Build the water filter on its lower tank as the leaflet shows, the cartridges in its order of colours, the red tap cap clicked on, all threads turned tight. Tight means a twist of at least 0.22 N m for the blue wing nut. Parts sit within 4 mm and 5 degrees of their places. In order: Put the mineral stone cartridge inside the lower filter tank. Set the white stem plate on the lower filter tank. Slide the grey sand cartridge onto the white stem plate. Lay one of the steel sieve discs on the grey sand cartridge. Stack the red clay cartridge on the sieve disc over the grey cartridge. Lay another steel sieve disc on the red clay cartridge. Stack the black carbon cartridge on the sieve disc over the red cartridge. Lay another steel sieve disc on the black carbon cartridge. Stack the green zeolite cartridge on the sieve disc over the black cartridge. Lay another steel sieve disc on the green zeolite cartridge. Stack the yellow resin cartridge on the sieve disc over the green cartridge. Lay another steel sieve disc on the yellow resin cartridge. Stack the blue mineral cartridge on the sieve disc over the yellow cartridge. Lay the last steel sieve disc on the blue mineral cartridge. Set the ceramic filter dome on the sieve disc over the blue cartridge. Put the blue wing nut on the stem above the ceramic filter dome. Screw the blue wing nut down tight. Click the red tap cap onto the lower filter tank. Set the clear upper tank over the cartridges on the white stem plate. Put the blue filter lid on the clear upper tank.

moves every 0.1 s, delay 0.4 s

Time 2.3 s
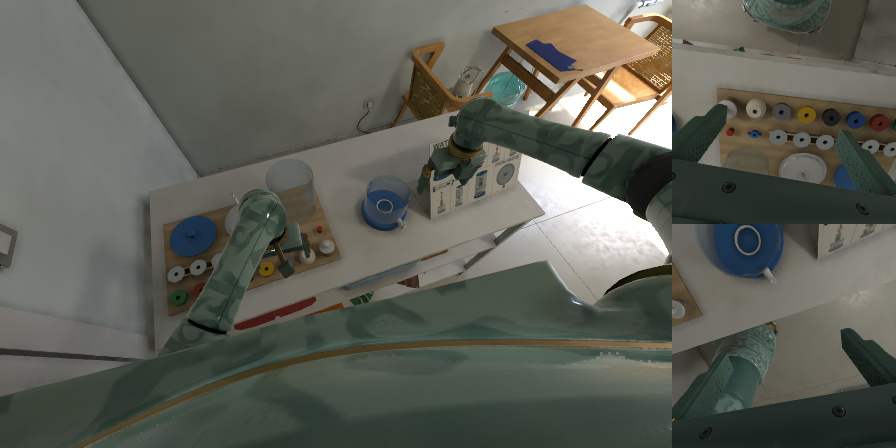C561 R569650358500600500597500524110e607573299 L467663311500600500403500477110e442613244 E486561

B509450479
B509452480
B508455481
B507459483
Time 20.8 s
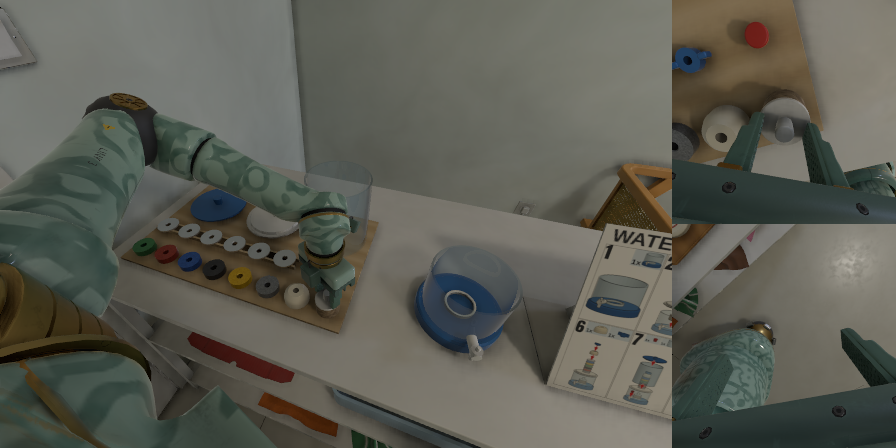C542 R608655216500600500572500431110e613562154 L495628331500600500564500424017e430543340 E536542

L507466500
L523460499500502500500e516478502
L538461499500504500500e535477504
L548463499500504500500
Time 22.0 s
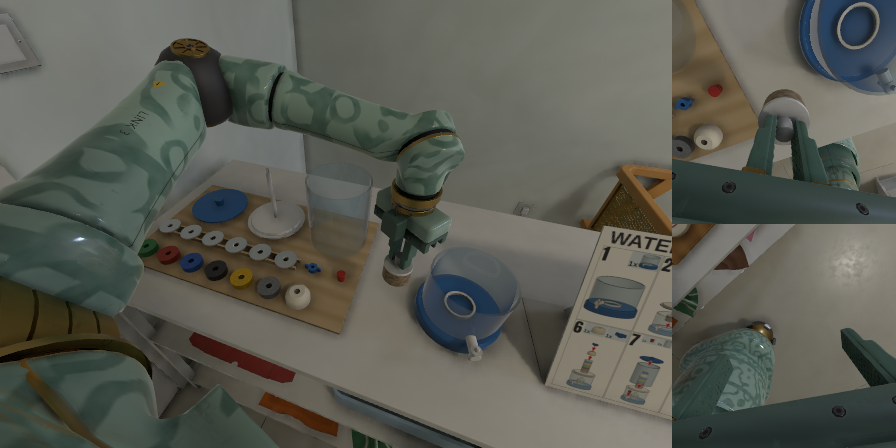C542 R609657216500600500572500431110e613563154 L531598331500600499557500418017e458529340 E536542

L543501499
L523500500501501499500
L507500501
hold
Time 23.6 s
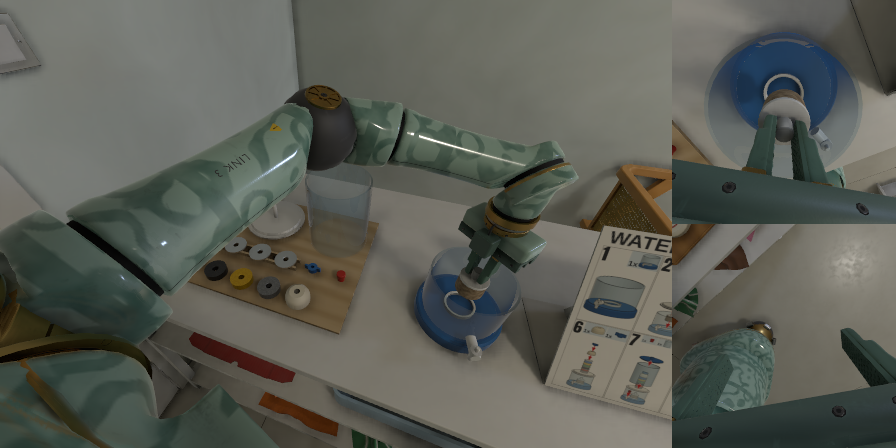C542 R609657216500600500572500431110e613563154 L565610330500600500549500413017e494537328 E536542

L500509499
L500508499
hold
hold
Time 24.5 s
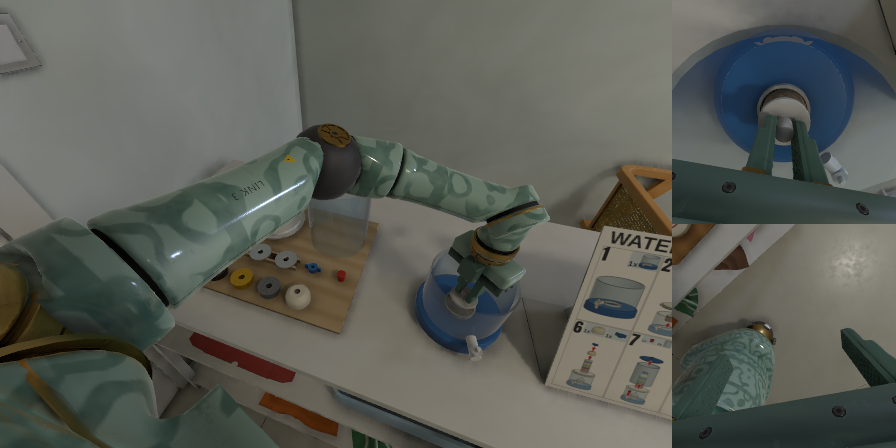C542 R609657216500600500572500431110e613563154 L565624330500600500549500413017e496548327 E536542

hold
hold
L500500500
L500499500
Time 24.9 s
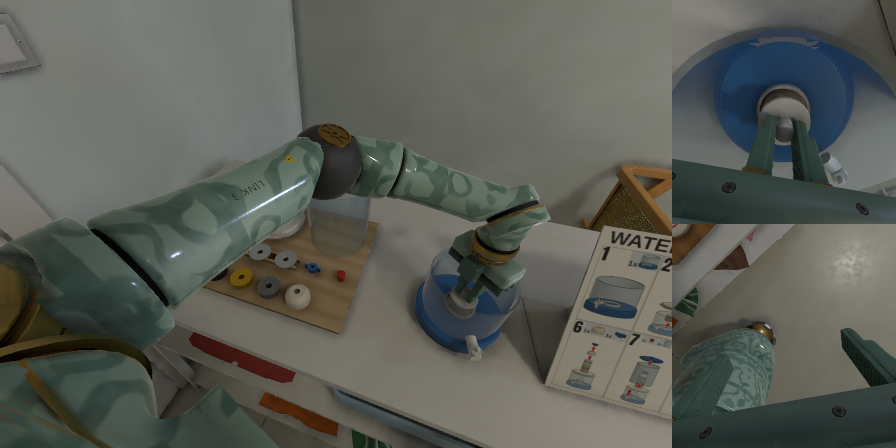C542 R609656216500600500572500431110e613563154 L565624330500600500549500413021e496548327 E536542

L500488500
L499471499
L496457500
L491451502500499499500
L475461509502497498500
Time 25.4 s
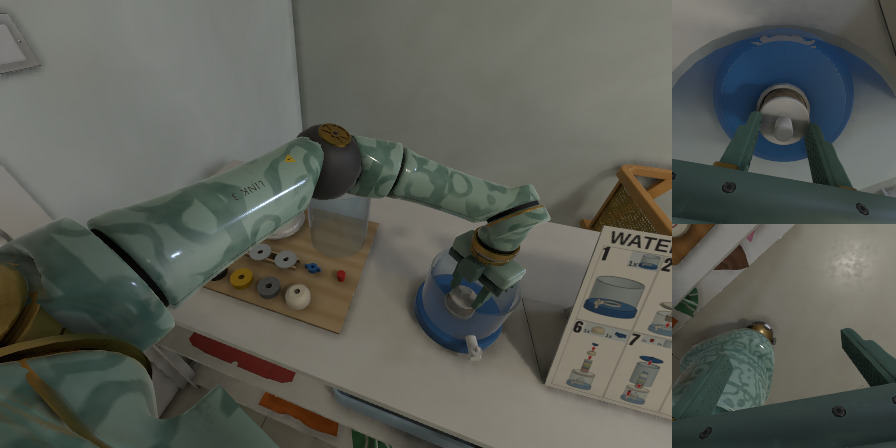C542 R609657216500600500572500431110e613563154 L565622330500600500549500413045e496546327 E536542

L455480516504496496500
L442492521504495495500
L440496522504495494500
L439496521505495494500
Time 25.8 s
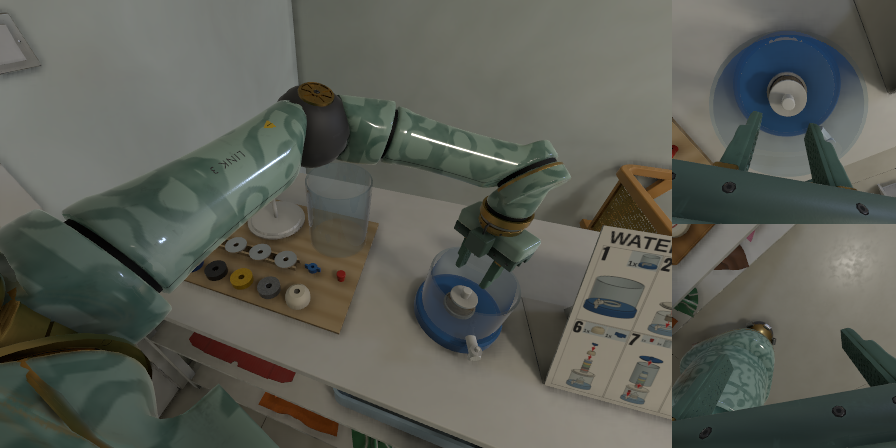C542 R609657216500600500572500431110e613563155 L562606331502600501550500413045e492537330 E536542

L439496521505495495500
L440497521505494495500
L439496522505494495500
L439496523505495495500
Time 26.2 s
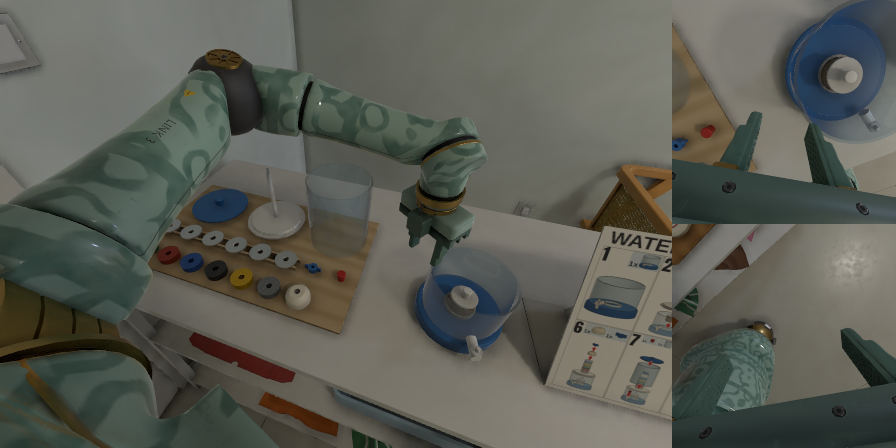C542 R609657216500600500572500431110e613563154 L538602339510599509556502417045e467531339 E536542

L440496523505495494500
L441496526505494494500
L442497530505494495500
L445497535506495495500
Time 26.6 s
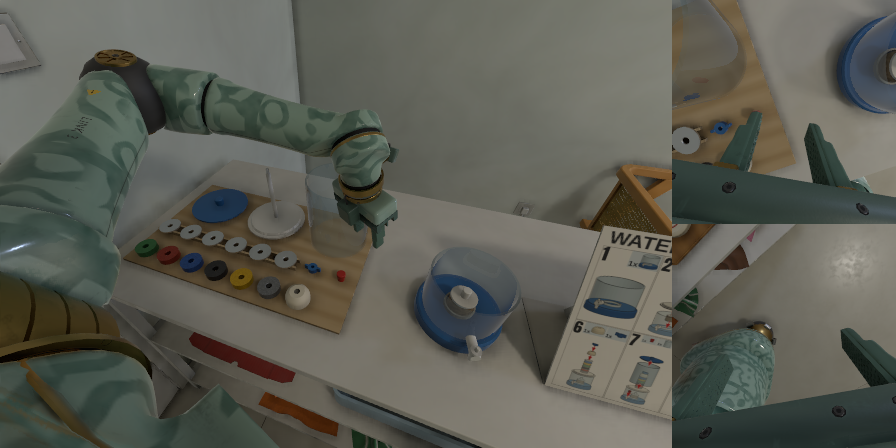C542 R609657216500600500572500431110e613563154 L512600348517597517563503422045e436531340 E536542

L448497539506494494500
L451497541505494494500
L453497545505494495500
L457496548506494495500
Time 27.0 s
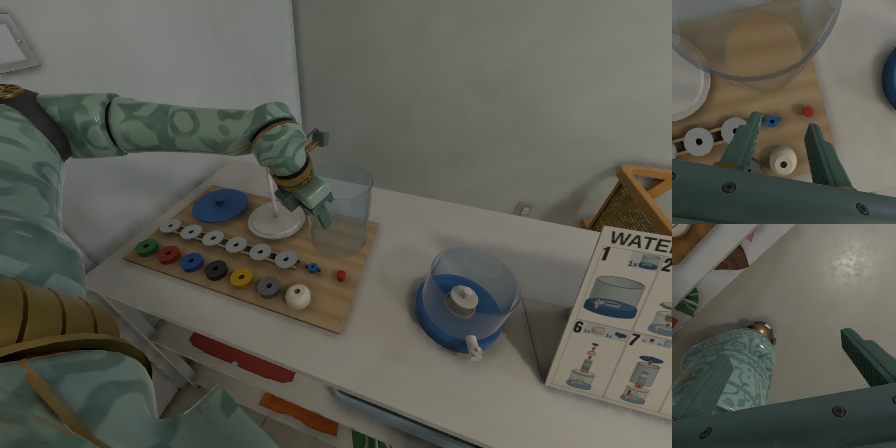C542 R609656216500600500572500431110e613563154 L487598360525593526569502428045e407538330 E536542

L461497550506495494500
L466497548505495495500
L472498543505495496500
L483499528
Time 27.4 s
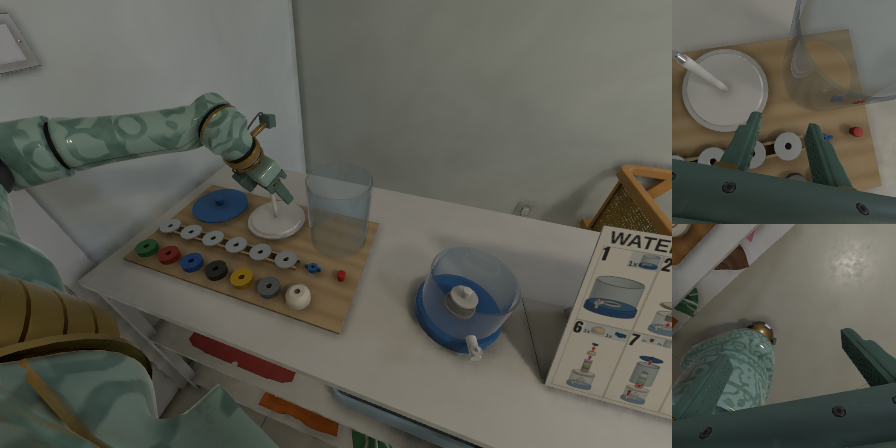C542 R609656216500600500572500431110e613563154 L466597379530588536575501434045e393544317 E536542

L494499511502499499500
hold
hold
hold
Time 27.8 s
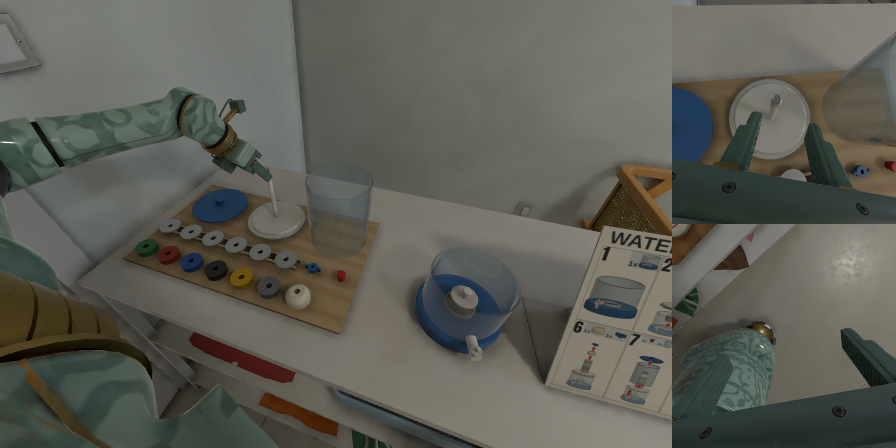C542 R609656216500600500572500431110e613563154 L452596399534583544579500439045e392545316 E536542

hold
hold
L501499499
hold
hold
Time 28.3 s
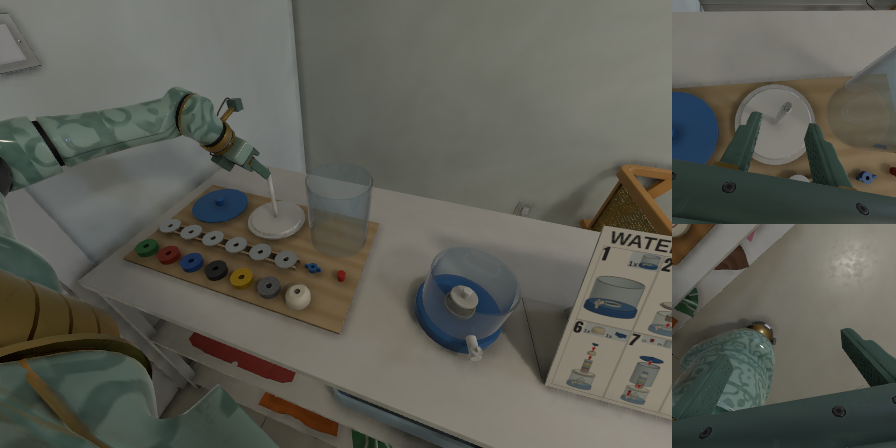C542 R609656216500600500572500431110e613563154 L452596400534582545580500440045e392545316 E536542

L504509504
L507519508
L507522509499500500500
L506519508
L506516507
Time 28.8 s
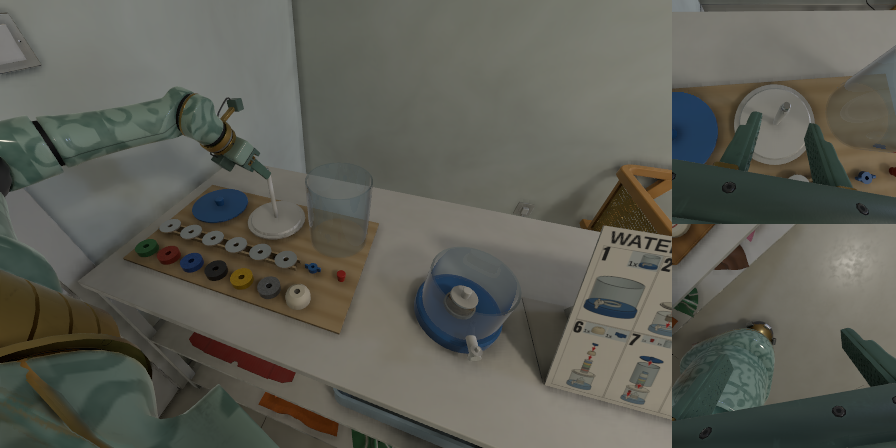C542 R609656216500600500572500431110e613563154 L452596399534582545580500440045e392545316 E536542

L505513507
L503508504
hold
hold
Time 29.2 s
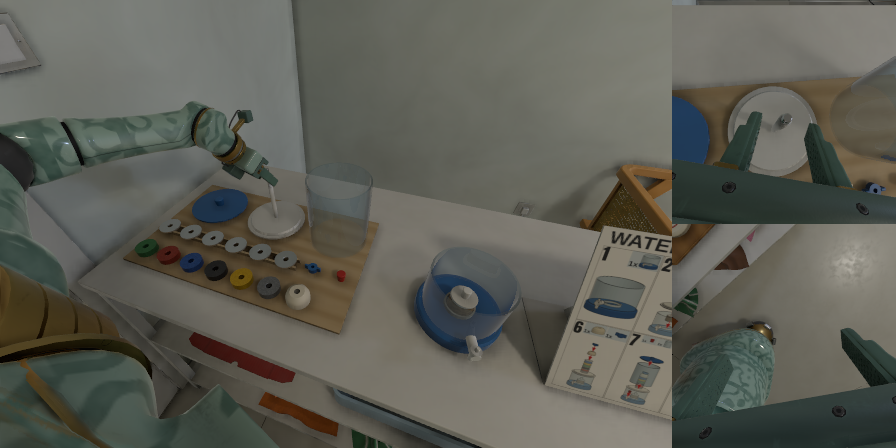C542 R609656216500600500572500431110e613563154 L455604403534583544580500440045e396545321 E536542

hold
hold
hold
L499499500
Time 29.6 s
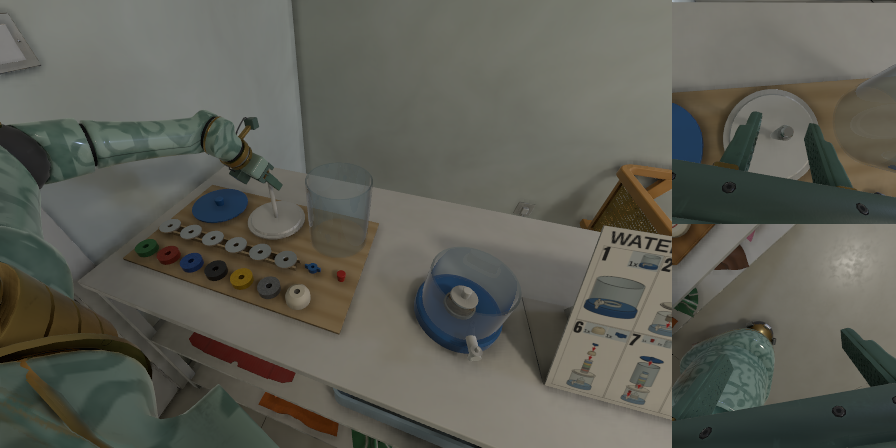C542 R609656216500600500572500431110e613563154 L456608405534583545580500440045e398545323 E536542

hold
hold
hold
L500499500500500500460
L500499500500500500460
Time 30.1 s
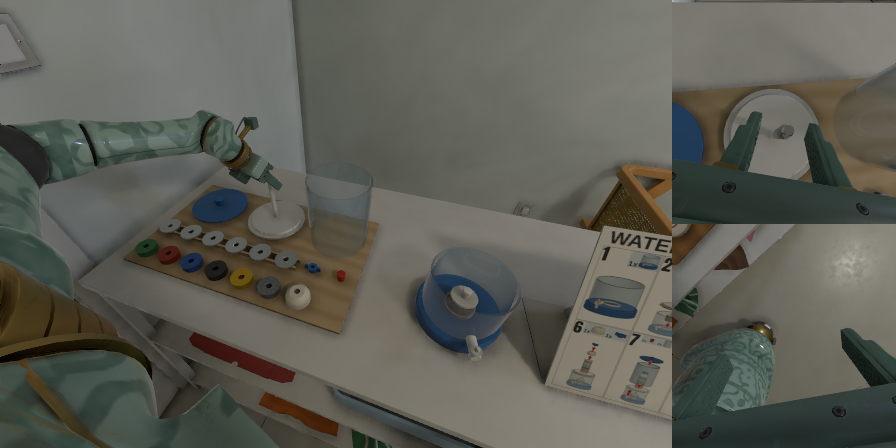C542 R609656216500600500572500431110e613563154 L456608405534583545580500440045e398545323 E536542

L500499500500500500460
L500500499500500500488
hold
hold
L499490500
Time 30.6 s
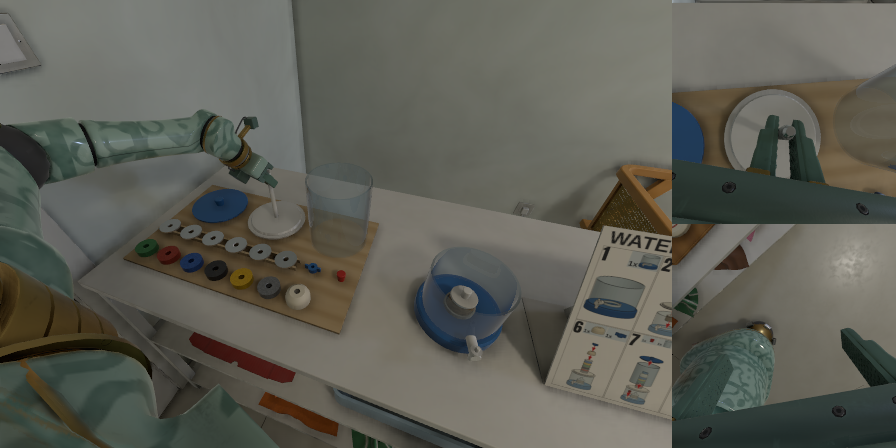C542 R609656216500600500572500431110e613563154 L456608405534583544580500440011e398545323 E536542

L499473500
L501456500501501500500
L501446499501504499500
L501440498500506499500
L501438499500506500500
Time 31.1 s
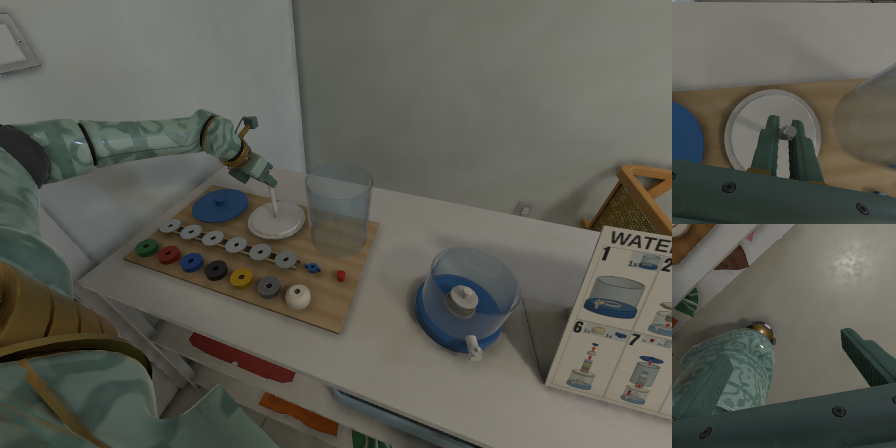C542 R609656216500600500572500431110e613563154 L456606405534583544580500440011e398545323 E536542

L502436499501507500500
L503437498501507499500
Re500500500 L508440492501508499500e508482505
L517447481501508500500
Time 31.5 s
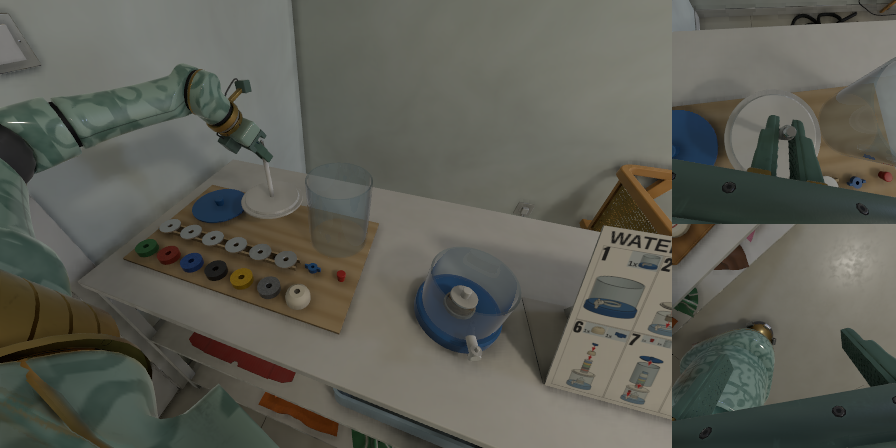C542 R609656216500600500572500431110e613563154 L456585405536583542577499436011e397542321 E536542

L528462469501508500500
L537482459500508500500
L541494454500508499500
L542499452500508499500
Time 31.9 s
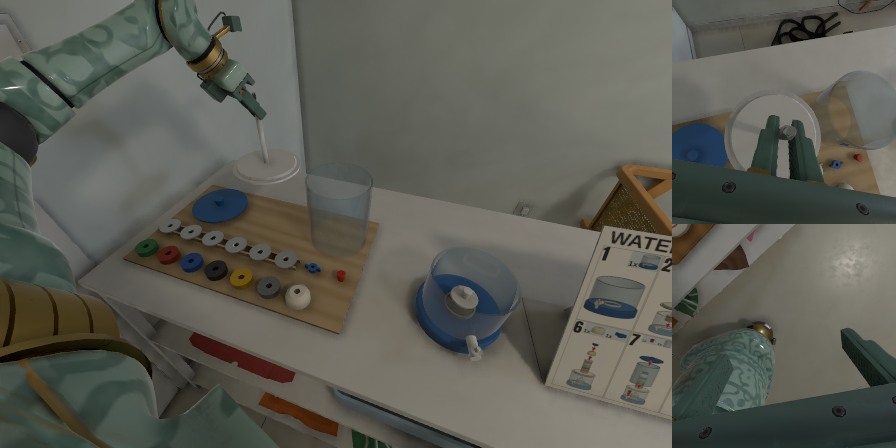C542 R609656216500600500572500431110e613563154 L458559403541583538569499428011e400536324 E536542

L541500452500508500500
L542500451500508500500
L542500452499507499500e511490506
L543500452499507499500e514488508
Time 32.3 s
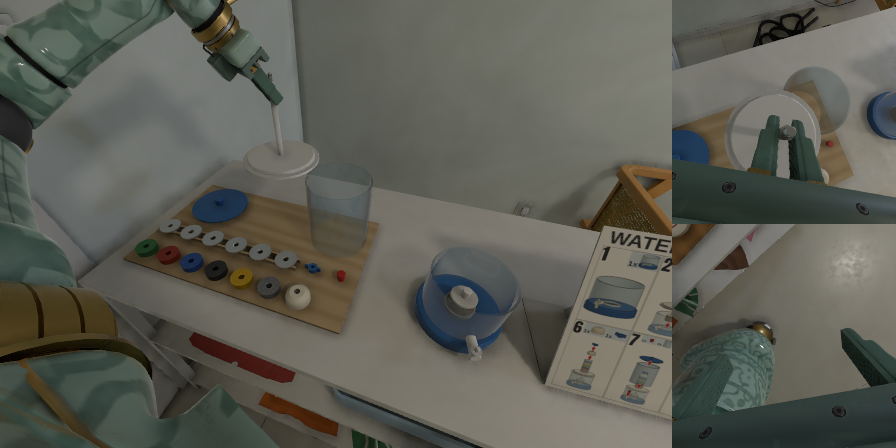C542 R609657216500600500572500431110e613563154 L473549387545583534560500420011e400533324 E536542

L542499451500508500500e518487510
L542500451500508500500e522485511
L541506453500508500500e525487512
L539516455500508500500e526490512
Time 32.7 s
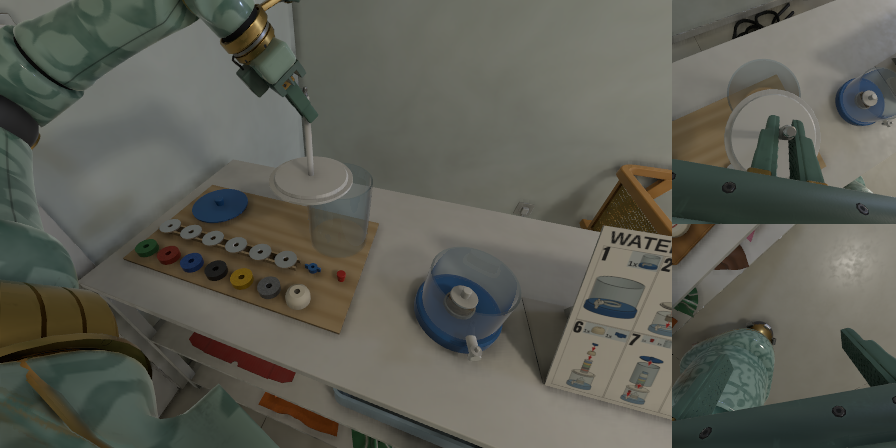C542 R609657216500600500572500431110e613563154 L493549364549583528550499414011e405530326 E536542

L533531463499509500500
L525546475499509499500
L528546484499509499500
L542532488499509500500
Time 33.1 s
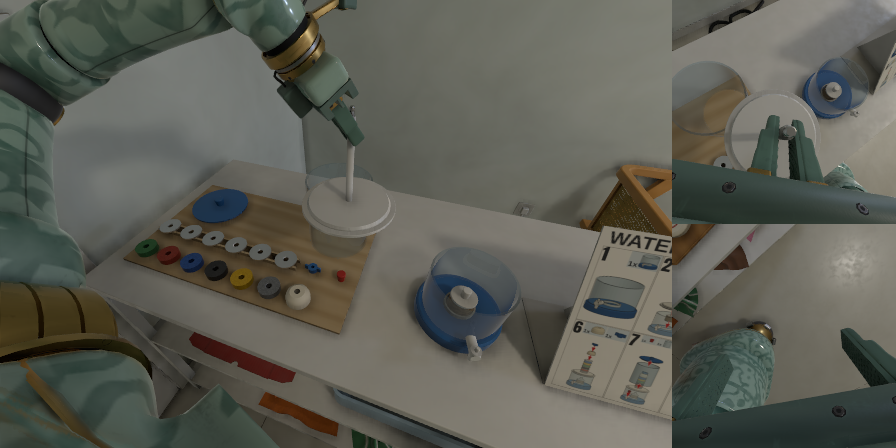C542 R609657216500600500572500431110e613563155 L509550346551583524542500409011e412526330 E536542

L551517491500508500500
L549506493500506500500
L534500495500504500500
L515499497e514496502
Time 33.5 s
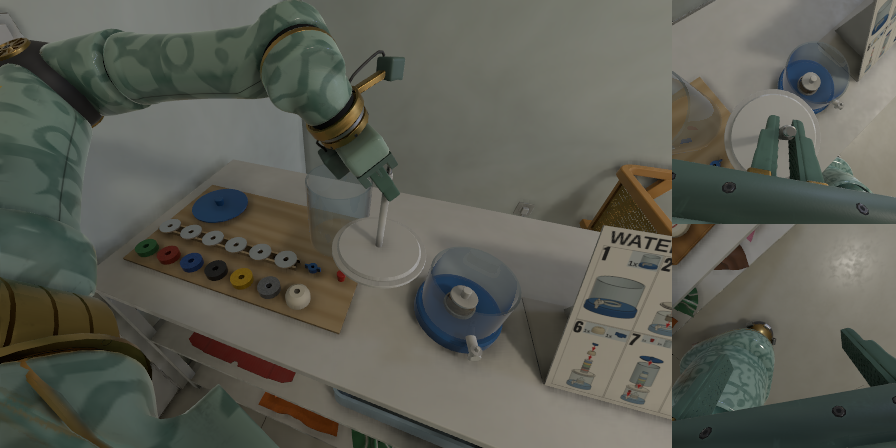C542 R609656216500600500572500431110e614563154 L522566335554582517530500405011e421528335 E536542

Le502498500
hold
hold
L516500499
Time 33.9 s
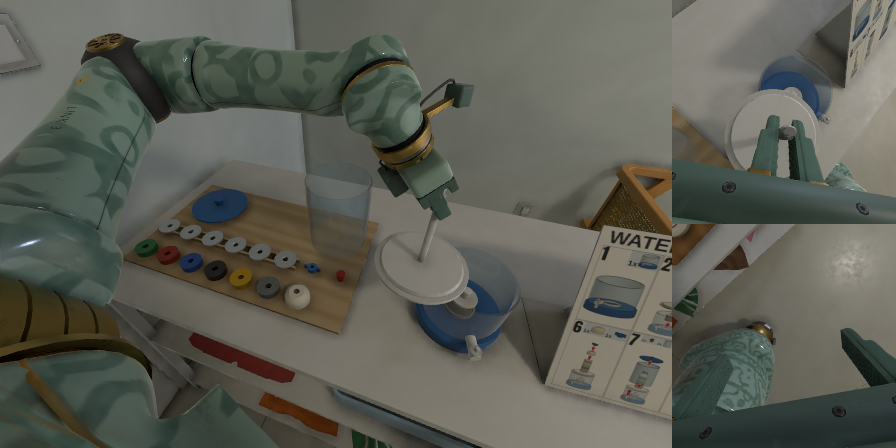C542 R609656216500600500572500431110e613563154 L541571332555583511520500402011e441527340 E536542

L532501498
L541502497
L542503496501500499500
L538504496
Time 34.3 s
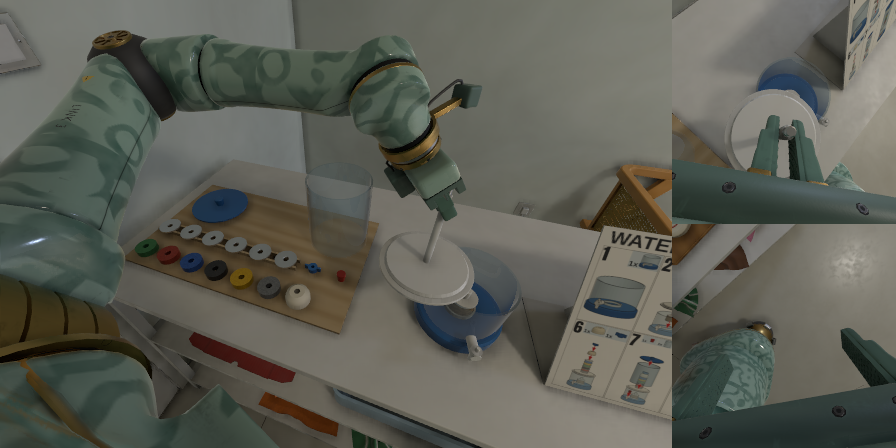C542 R609656216500600500572500431110e613563154 L542571332555583511520500402011e441527340 E536542

L531506497
L517509498
L505511499
L500511500e499504501
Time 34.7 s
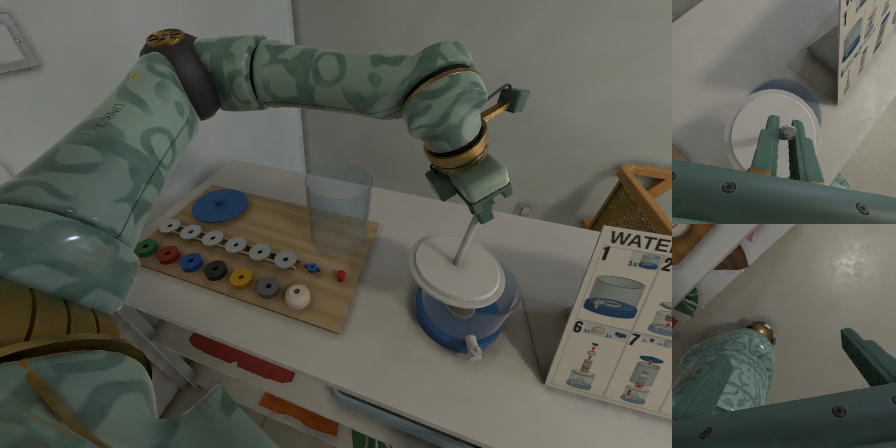C542 R609656216500600500572500431110e613563154 L560573331555583511520500402011e461527340 E536542

L499510500e499504501
Le500501500
L499503499
hold
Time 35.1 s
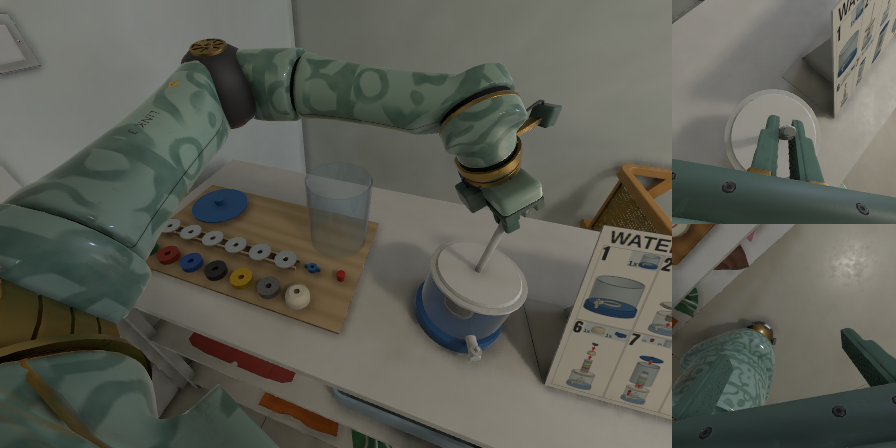C542 R609656216500600500572500431110e613563154 L566577330555582512520500402011e466529339 E536542

hold
L500499500
hold
hold
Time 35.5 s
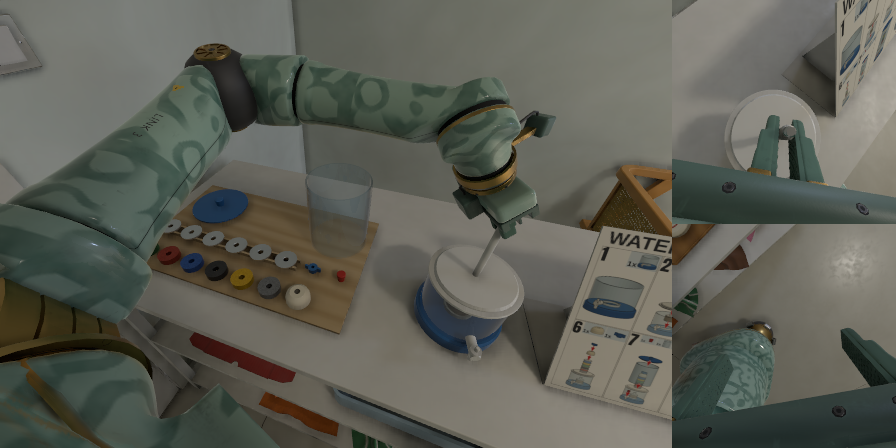C542 R609657216500600500572500431110e613564155 L567579331555582511520500402011e466530339 E536542

hold
L499500500500500500540
L499500500500500500540
L500500500500500500540
L500499499500500500511
hold
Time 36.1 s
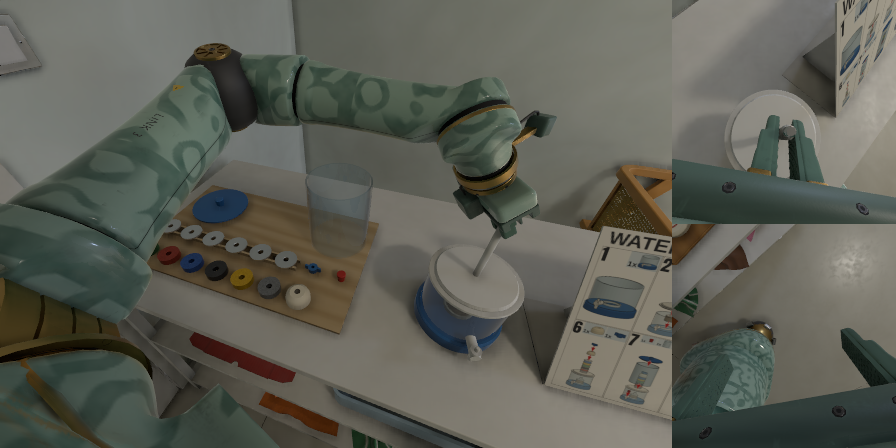C542 R609657216500600500572500431110e613563155 L567579331555583512520500402011e466530339 E536542

hold
L499499500
L491490499
L481480497
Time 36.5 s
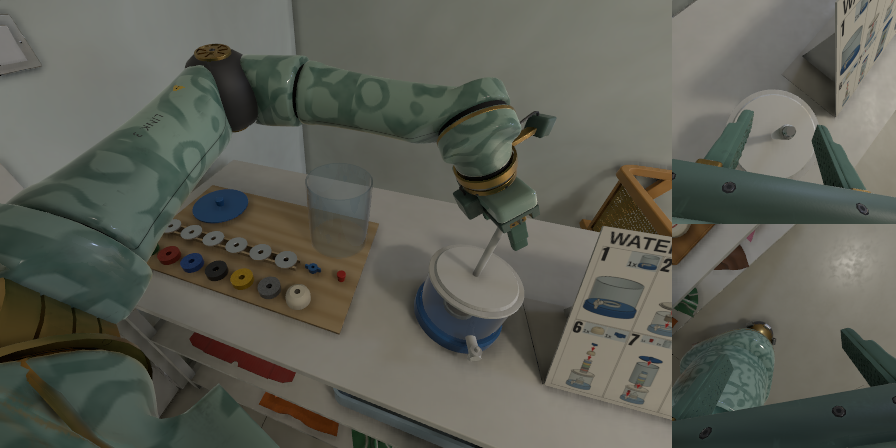C542 R609657216500600500572500431110e613563155 L567579331555583511520500402061e466530339 E536542

L466485498500502499500
L454499502500503498500
L448514506500504497500
L447524507500505497500
L447528508500505497500
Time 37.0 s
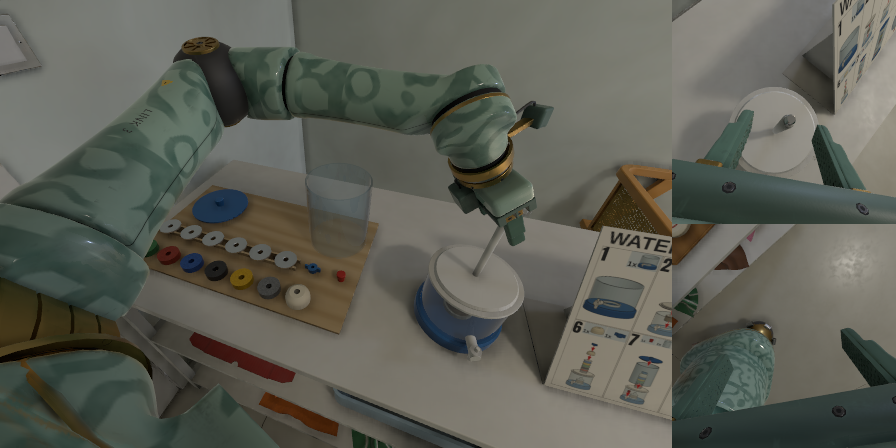C542 R609657216500600500572500431110e613563155 L561574330556582511520500402061e458527340 E536542

L446530508500505497500
L446530507500505498500
L446529507499505498500
L447529508499505497500
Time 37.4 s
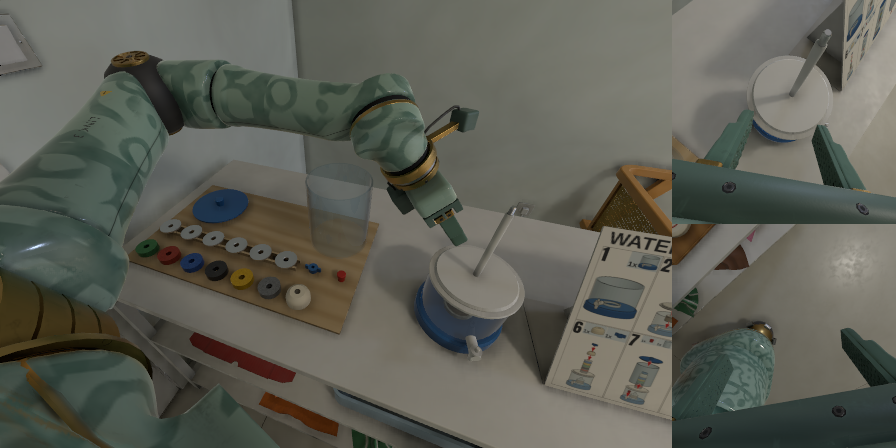C542 R609657216500600500572500431110e613563154 L542579332560580509515500401061e439533341 E536542

L448529508500504497500
L446529508500504497500
L446529508500505497500
L447529508500505498500
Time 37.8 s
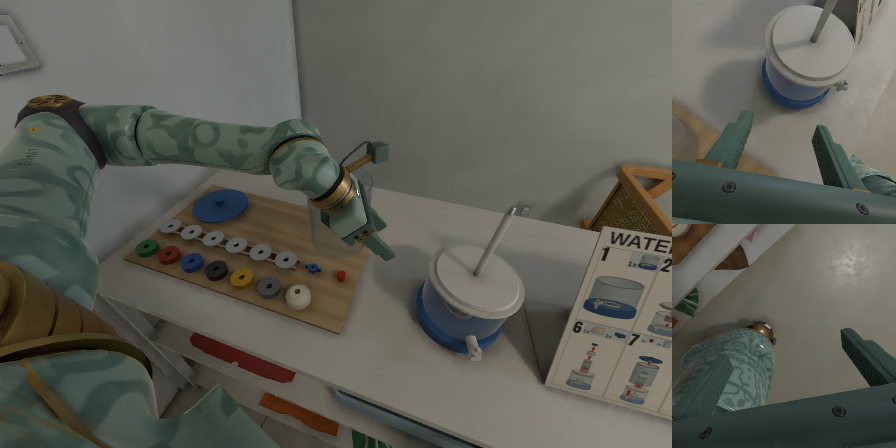C542 R609657216500600500572500431110e613563155 L518592335564577504507499400061e412543332 E536542

L447529508500505498500
Re500500500 L448528508500505497500e480502472
L446529508501505497500e484503476
L448528507501505497500e489503483
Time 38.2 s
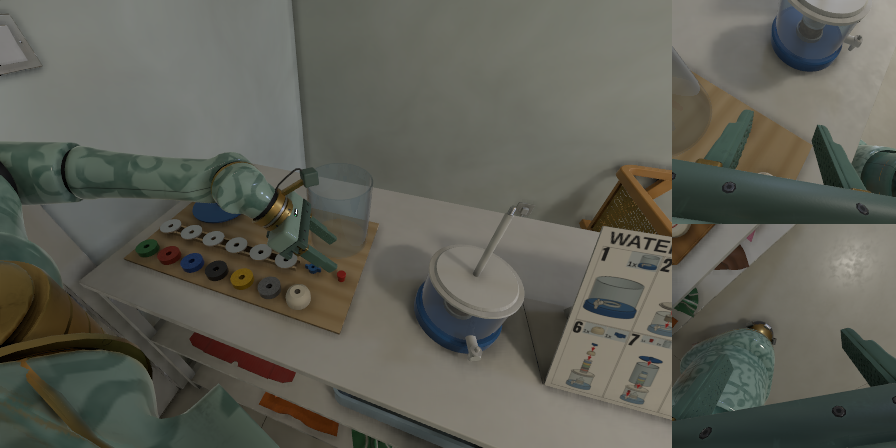C542 R609657216500600500572500431110e613563155 L495604339568574500501499400061e392547317 E536542

Re500500500 L450528507500505498500e493505488
L459522506500505498500
L469516505501504498500
L482510502
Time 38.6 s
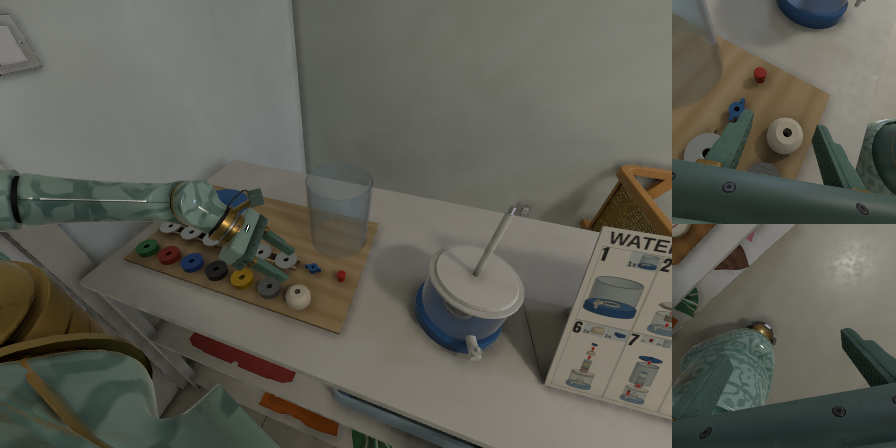C542 R609657216500600500572500431110e613563155 L472617342571570495494499400061e383547304 E536542

L493504501
hold
hold
hold
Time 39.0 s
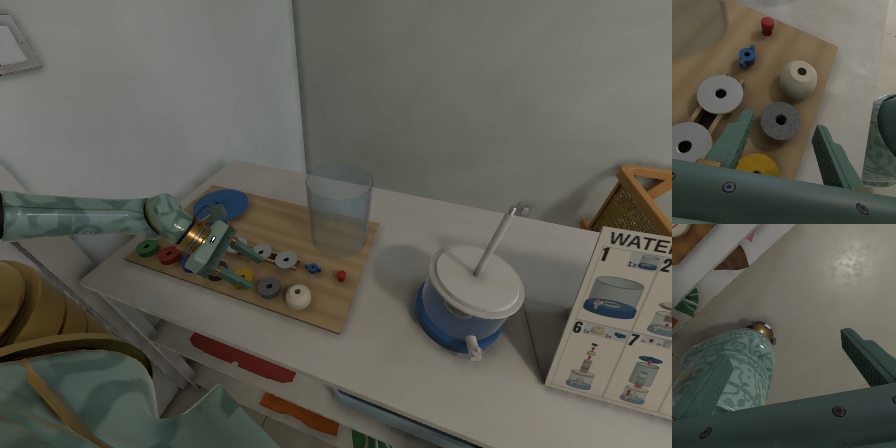C542 R609657216500600500572500431110e613563155 L453628345573567491488500401061e381549300 E536542

hold
L508507498
L515515497499500501500
L517516498e511498521
L515515498e512498519
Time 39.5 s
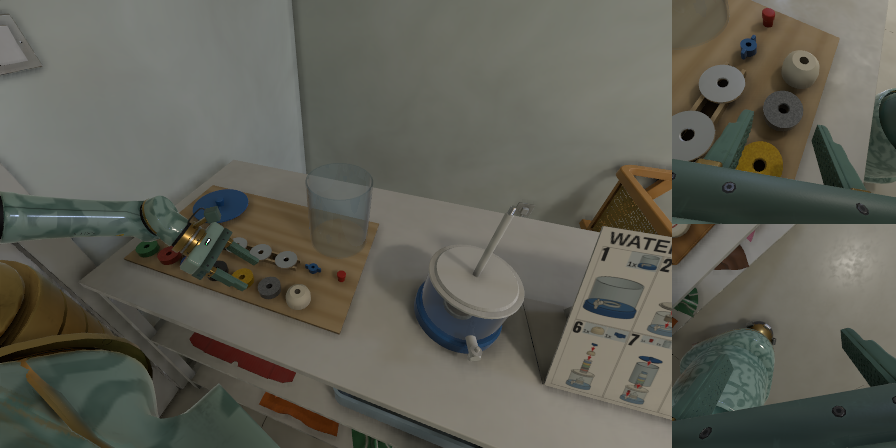C542 R609657216500600500572500431110e613563155 L452628345573568491487500401061e381549301 E536542

L514514497e511500516
L512511498
L507506499
R500500500
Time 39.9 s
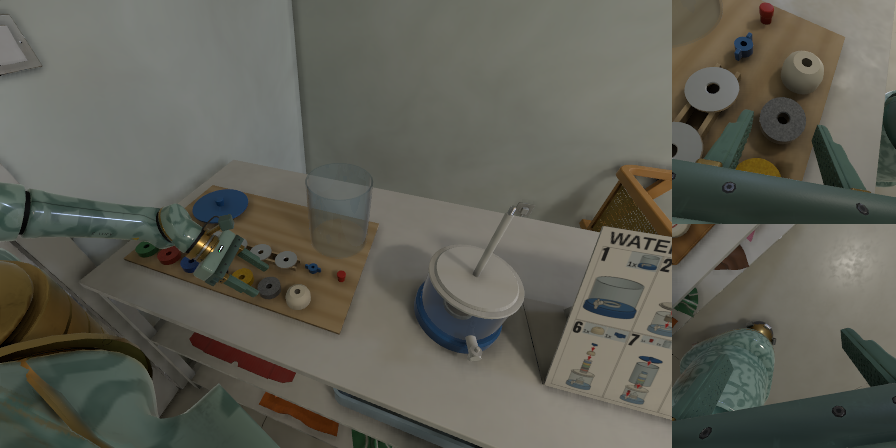C542 R609657216500600500572500431110e613563155 L458634344572568490487499401061e384549306 E536542

hold
hold
L500500500500500500460
L500500500500500500460
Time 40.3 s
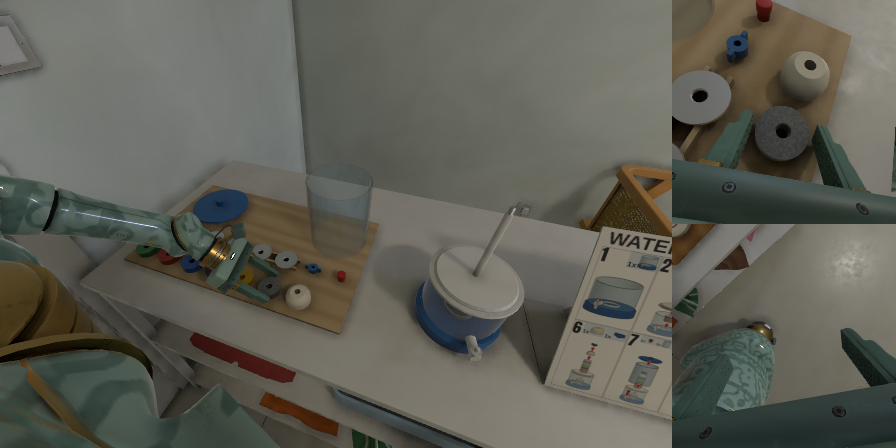C542 R609657216500600500572500431110e613564155 L462638344572568490487499401061e388549312 E536542

L500500499500500500460
L500500500500500500490
L500497500500500500490
L502483500500500500490
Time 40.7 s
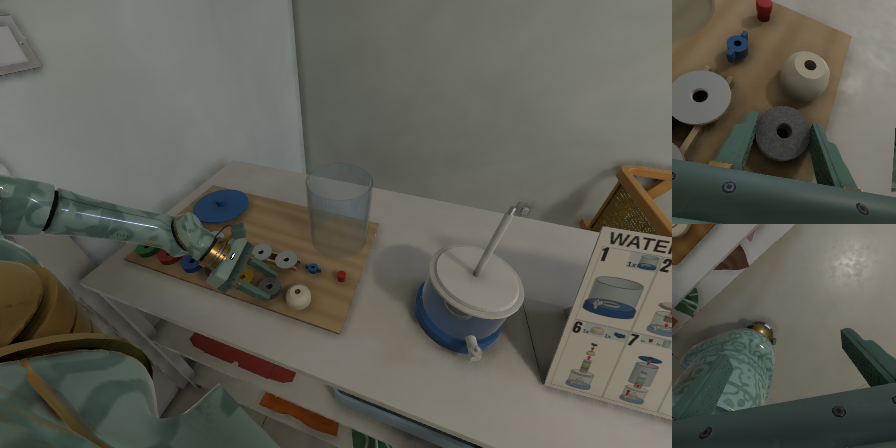C542 R609657216500600500572500431110e613564155 L462638344572568490487499401051e388549312 E536542

L507467500
L521460501500498500500
L536459503500496500500
L545460504500496499500
L549462503500495499500
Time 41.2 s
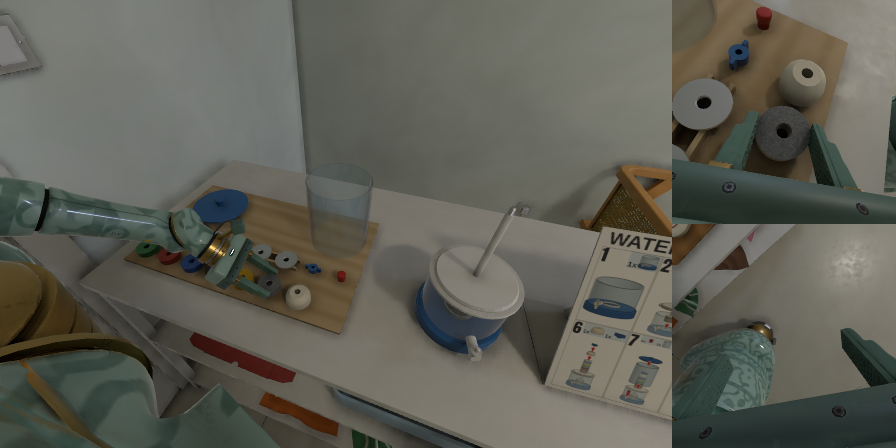C542 R609657216500600500572500431110e613564155 L463631344572568491488500401051e385548308 E536542

L550463503500494499500
L550462502500494499500
L550462499500495500500
L548463496500495500500
